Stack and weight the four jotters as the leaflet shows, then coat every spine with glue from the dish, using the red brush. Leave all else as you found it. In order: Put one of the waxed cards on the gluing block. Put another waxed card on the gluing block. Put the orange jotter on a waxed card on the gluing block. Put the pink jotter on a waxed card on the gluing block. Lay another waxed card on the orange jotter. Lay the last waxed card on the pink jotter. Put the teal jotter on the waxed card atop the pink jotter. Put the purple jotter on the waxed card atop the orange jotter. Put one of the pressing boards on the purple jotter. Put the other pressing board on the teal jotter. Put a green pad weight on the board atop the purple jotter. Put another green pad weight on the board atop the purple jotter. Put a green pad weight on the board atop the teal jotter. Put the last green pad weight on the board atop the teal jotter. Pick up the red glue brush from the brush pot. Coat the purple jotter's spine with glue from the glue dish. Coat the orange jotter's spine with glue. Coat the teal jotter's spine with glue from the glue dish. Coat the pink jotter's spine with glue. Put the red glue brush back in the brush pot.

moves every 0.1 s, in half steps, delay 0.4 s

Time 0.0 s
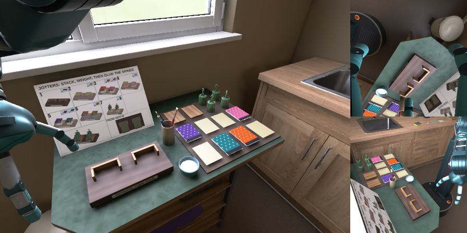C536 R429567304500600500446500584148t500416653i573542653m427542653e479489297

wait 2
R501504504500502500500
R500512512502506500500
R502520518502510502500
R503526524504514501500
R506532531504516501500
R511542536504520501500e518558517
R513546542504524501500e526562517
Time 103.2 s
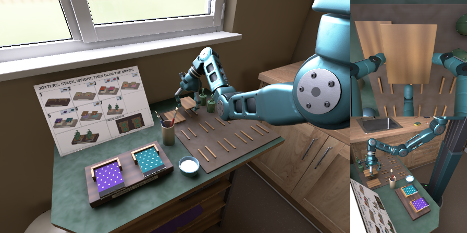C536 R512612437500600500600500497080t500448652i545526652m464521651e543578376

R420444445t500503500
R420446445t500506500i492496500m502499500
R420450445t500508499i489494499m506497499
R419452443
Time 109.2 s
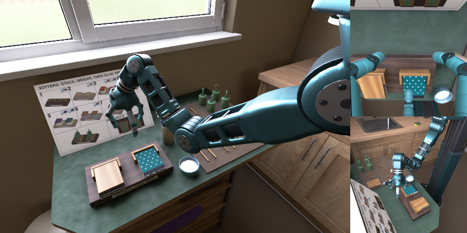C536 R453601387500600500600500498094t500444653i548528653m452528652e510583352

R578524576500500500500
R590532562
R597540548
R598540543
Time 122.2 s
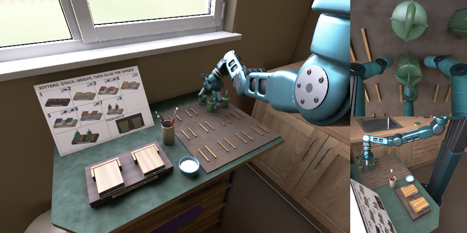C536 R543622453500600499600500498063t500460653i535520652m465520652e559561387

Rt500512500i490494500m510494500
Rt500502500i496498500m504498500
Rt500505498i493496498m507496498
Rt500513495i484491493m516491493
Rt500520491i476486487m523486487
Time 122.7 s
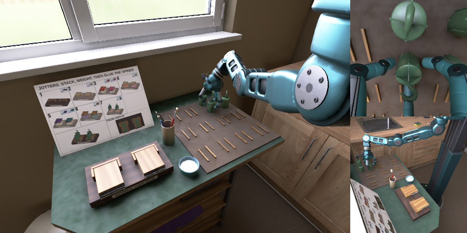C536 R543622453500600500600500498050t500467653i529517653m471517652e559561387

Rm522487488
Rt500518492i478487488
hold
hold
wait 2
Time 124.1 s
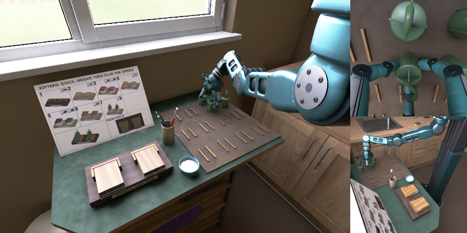C536 R543622454500600499600500498039t500472652i524514652m476514651e559561387

R453450471
R430456455
R411464444
R405464444
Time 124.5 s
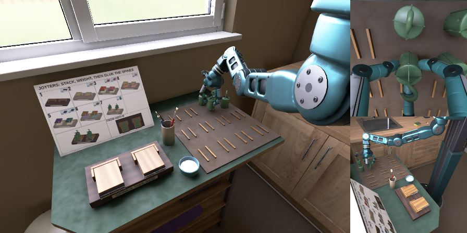C536 R542616453500600500600500498039t500472652i524514652m476514651e559562387

R405468442
R405470442
R404472440
R404472440
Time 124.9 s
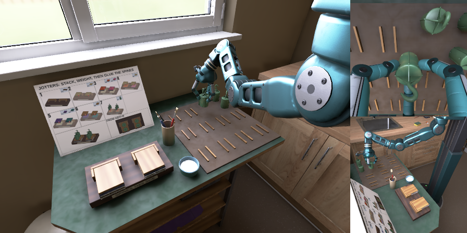C536 R529607445500600500600500498039t500472652i524514652m476514651e552570382

R405474442
R403474442
R403474442
R405472442
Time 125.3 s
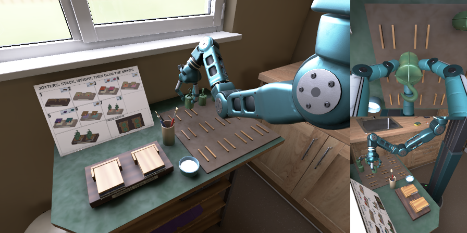C536 R509602433500600500600500498039t500472652i524514652m476514651e541576377

R405472442
R406472437
R414476429i479486488m521487489
R425482419i479486488m521487489
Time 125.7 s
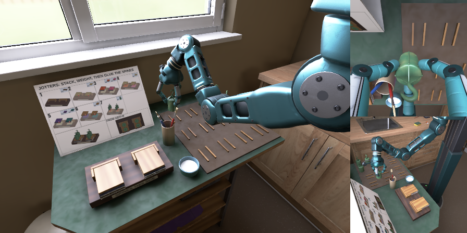C536 R489597421500600500600500498039t500472652i524514652m476514651e529577372

R437492409i479486488m521487489
R443500401i479486488m521487489
R445506399i479486488m521487489
R445510399i479486488m521487489
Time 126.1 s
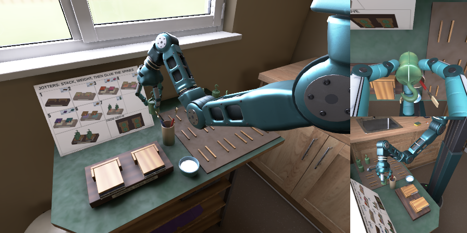C536 R470592408500600500600500498039t500472652i524514652m476514651e517576366

R447512398i479486488m521487489
R447514398i479486488m521486489
R447516400i479486488m521486489
R448518402i479486488m521486489
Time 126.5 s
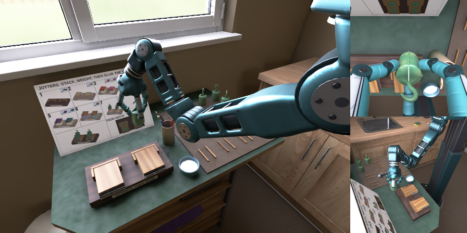C536 R457593388500600500600500498039t500472652i524514652m476514651e509580355

R449522406i479486488m521486489
R452524414i479486488m521486489
R467526435i479486488m521486489
R482522461i479486488m520486489
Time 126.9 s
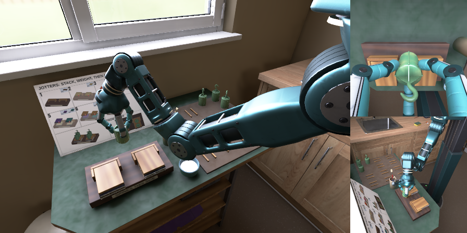C536 R446596367500600500600500498039t500472652i524514652m476514652e504585342

R493512485i479486488m520486489
R499502496i479486488m520486489
Ri479486488m520486489
R502496500i479485488m520486489
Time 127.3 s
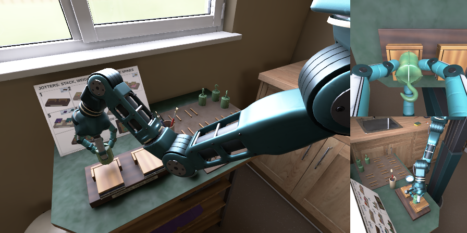C536 R437602350500600500600500498039t500472652i524514652m476514652e501587331

R502496500i479485488m520486489
R504506499503500504500i479485488m520486489
R505518497503500505500i479485488m520486489
R505522497i479485488m520486489
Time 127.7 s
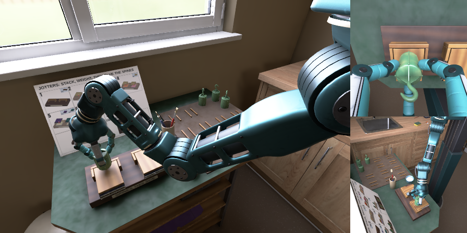C536 R436604348500600500600500498039t500472652i524514652m476514651e501588330

R502520498502500502500t500513495i484489492m516489493
R500512500t500505499i494496498m506496498
R502504500t500499500i501500500m499500500
Rt500499500m499501500
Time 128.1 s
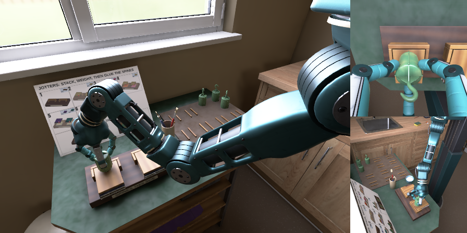C536 R436607348498600501600502498039t500472652i524514652m476514651e503590329

Rt500499499i501501500m498501500
Rt500499500i502501500m498501500
Rt500495500i505503500m495503500
Rt500490500i508505500m492504500
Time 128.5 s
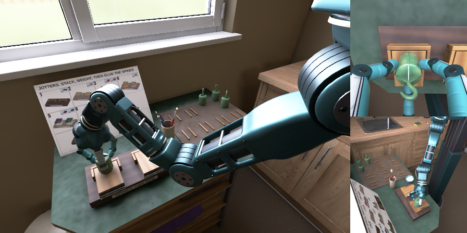C536 R436609348497600502600503498042t500470652i526515652m475515652e505591328

R500500500
Rt500495500
hold
hold
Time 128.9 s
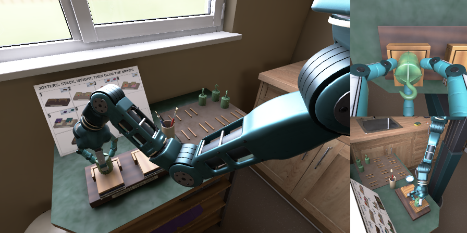C536 R436609348498600502600503498050t500467652i529517652m471517652e505591328

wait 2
R500482500
R500460500
R500434500
R503418504500502500500
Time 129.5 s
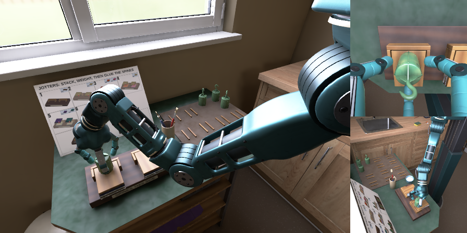C536 R436609348498600502600502498063t500460652i535520652m466520652e505591328

R512420520500508500500
R524434540500512500500
R540450565502516500500
R548462586502518500500
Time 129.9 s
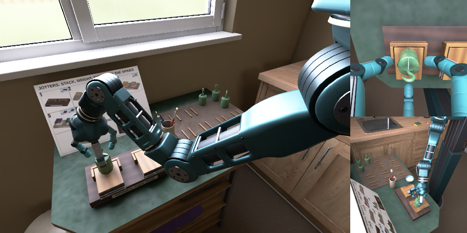C536 R436599348497600502600503498063t500460652i535520652m466520652e502588329

R553472600502516500500
R553478604502514498500
R555484603502514498500
R559488600502512500500
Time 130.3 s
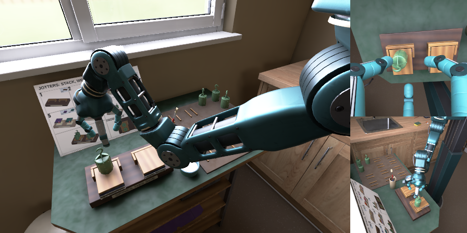C536 R442587358497600503599503488063t500460652i535520652m466520652e498582335

R564494595502510500500
R571498592502508500500
R577500589502508500500
R580504586502508500500
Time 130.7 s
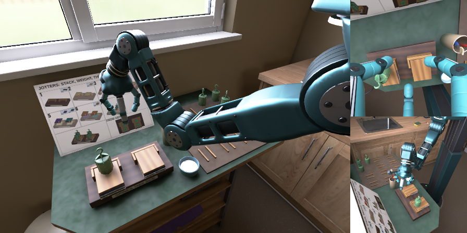C536 R453582379498600504597503478063t500460652i535520652m466520652e502579348

R584506581502508500500
R589508576502506500500
R590510572502506500500
R592512571502506500500
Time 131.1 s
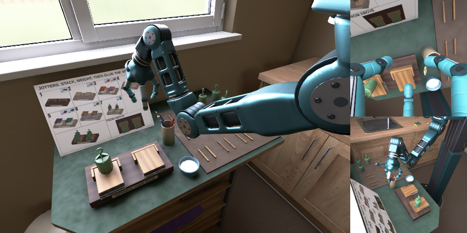C536 R468582398498600505596503472063t500460652i535520652m466520652e511578359

R593512569
R595512567500504500500
R597514564500506500500
R598514564502506500500
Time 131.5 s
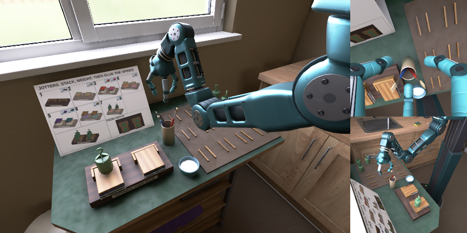C536 R486584414499600506595503468063t500460652i535520652m466520652e523578368

R598514564502504500500
R596516562502504500500
R598518562502506498500
R598518560
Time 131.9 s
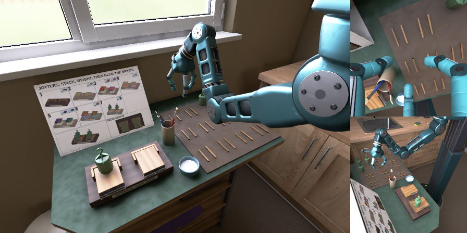C536 R506587428499600506593503464063t500460652i535520652m466520652e535578374

R600518560502504500500
R597520558502504500500
R599520558502506500500
R599522558
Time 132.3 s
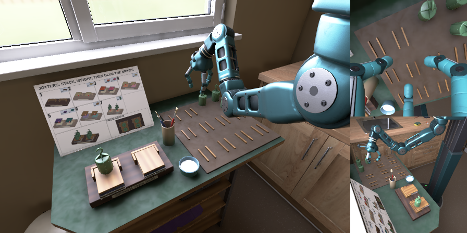C536 R526590441500600507592503461063t500460652i535520652m466520652e548576379

R595526554502504500500
R587528550502506500500
R565528538
R539524523502504500500
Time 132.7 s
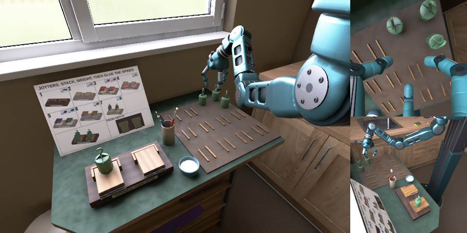C536 R547594453500600508591503458063t500460652i535520652m466520652e559570383

R516514511
hold
hold
hold
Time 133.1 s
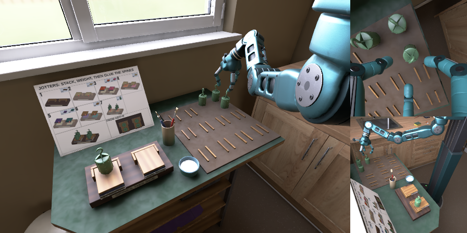C536 R563600462500600508590504456063t500460652i535520652m466520652e569561387

hold
hold
hold
R498502498
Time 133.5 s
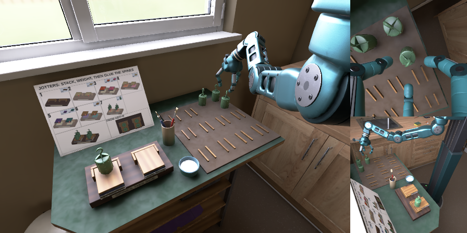C536 R564601463500600508589504455063t500460652i535520652m466520652e570560387

hold
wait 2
R500512500
R498528502
R498550500500498500500
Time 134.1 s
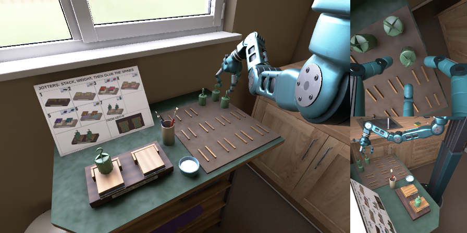C536 R564602463500600508589504455063t500460652i535520652m466520652e570560387

R498562502
R500568500
R500562500
R500548500
R500530500
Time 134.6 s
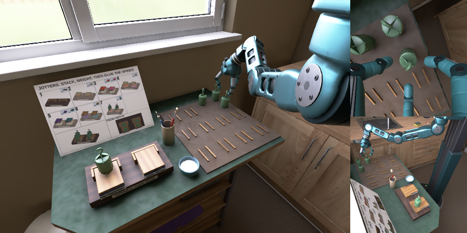C536 R564607463500600508589504455063t500460652i535520652m466520652e570562386

R500514500
hold
R500500500
Rt500503500i498499500m502499500
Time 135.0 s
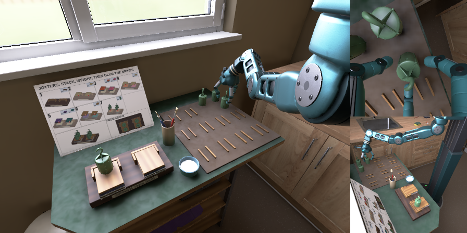C536 R564620463500600508590504456063t500460652i535520652m466520652e569564385

Rt500508500i493496500m506496500
Rt500512500i490494500m510494500
Rt500512500i490494500m509495500
Rt500507500i491495500m509495500
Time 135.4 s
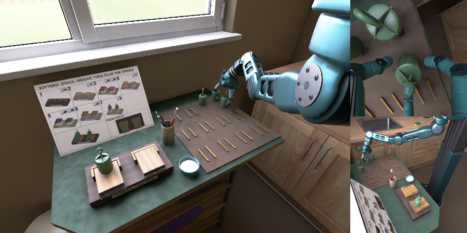C536 R564622463500600509590504456063t500460652i535520652m466520652e569564385

Rt500503498i496498498m503498498
Rt500510495i488493493m511493494
Rt500517492i479488488m520489489
Rt500518493i479488489m520488490
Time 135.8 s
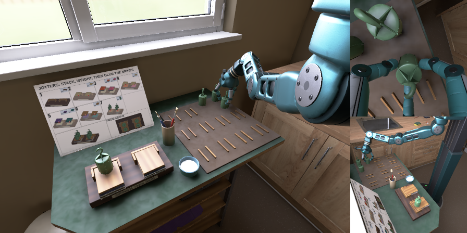C536 R564621463500600509590504456042t500471653i526515653m474515652e569564385

Rt500516493m519489491
Ri479487489
hold
hold
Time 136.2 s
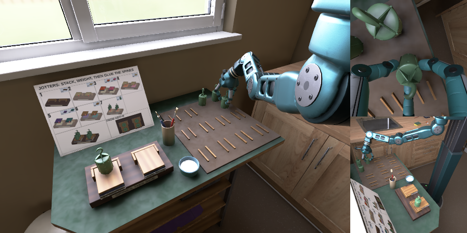C536 R564622463500600508590504456039t500472651i525514651m477513651e569564385

hold
hold
R500494502
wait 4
R500478498
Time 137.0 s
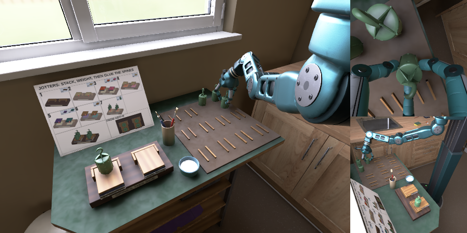C536 R564622463500600508590504456038t500473651i525514651m477513651e569564385

R500462498
R493454497
R480456492500498498500
R451466481500496498500
R425478472500494500500
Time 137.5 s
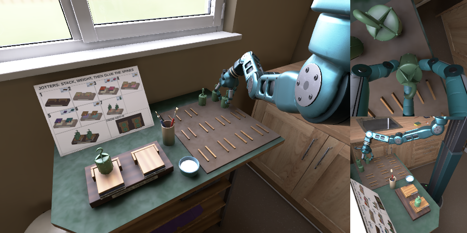C536 R564621463500600508590504456038t500473651i525514651m477513651e570564385

R403490464500494500500
R397492464500494500500
R394494460500494500500
R396494458500494500500
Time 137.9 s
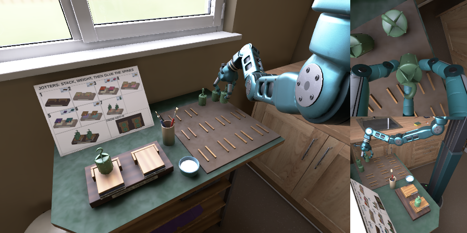C536 R560612462501600509590503457038t500473651i525514651m477513651e567566384

R395498456500494500500
R397498455500494500500
R397498453498494502500
R396498451498494502500t500515494i479486489m519491491
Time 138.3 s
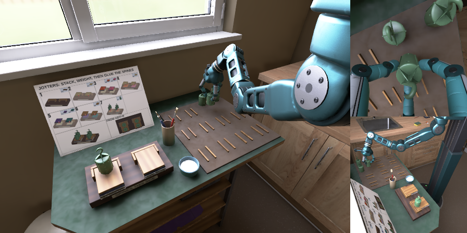C536 R539611455500600509592503461038t500473651i525514651m477513651e556575380

R398498451500494500500i479486489m519491491
R400498449500494500500i479486489m519491491
R402498446500494500500i479486489m519491491
R403498444500494500500i479486489m519491491
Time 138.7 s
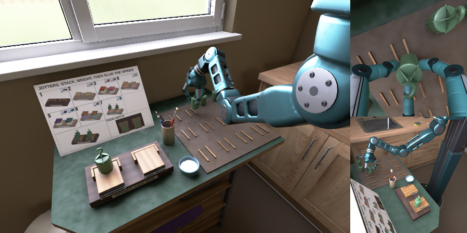C536 R517611445500600509594503465038t500473651i525514651m477513651e545581374

R405498442500494502500i479486489m519491491
R406496439500494502500i479486489m519491491
R409494433500492500500i479486489m519491491
R414492427500492500500i479486489m519491491
